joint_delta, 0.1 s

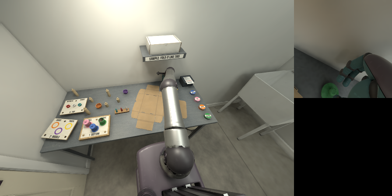R joints 10 80 -25 33 42 35 -26, 818 -192 53, 0 0 -100, 99 -14 0, 23, tips 15 28 125, 23 66 125, 6 66 125, -10 40 66, -21 39 60. Torso joints 726. Base. Camera 19 140 786, 62 -11 -78, -17 -98 0

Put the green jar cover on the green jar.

R502515503491501492500500t500499500m500500500r500500500l500500500 B500500500
